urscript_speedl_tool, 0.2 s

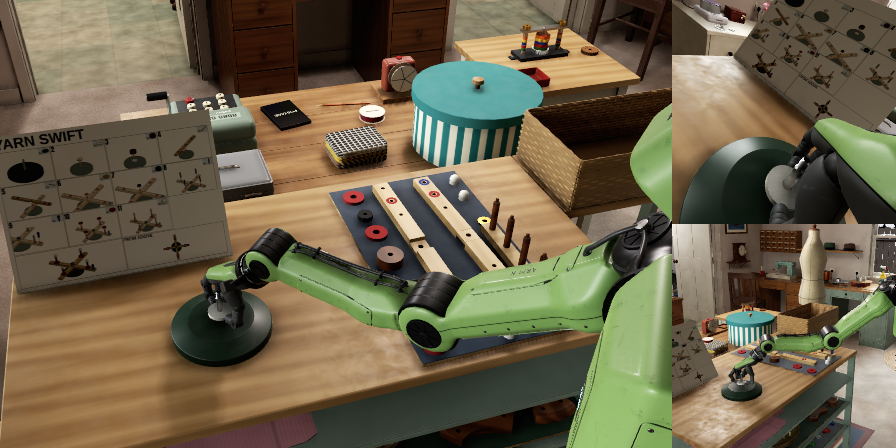R -202 913 931, -14 99 -9, -64 -2 77, 23, tips 17 20 106, 17 73 107, 6 45 63, -10 43 56. Base. Camera 947, 0 60 80, 100 -1 0

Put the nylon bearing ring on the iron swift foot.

speedl(in_tool([-0.007, 0.000, 0.046, -0.02, 0.03, 0.00]), a=5)
rq_move(233)
set_thumb([0.000, 0.000, 0.000])
set_index([0.000, 0.000, 0.000])
set_middle([0.000, 0.000, 0.000])
set_ring([0.000, 0.000, 0.000])
set_base([0.000, 0.000, 0.00])
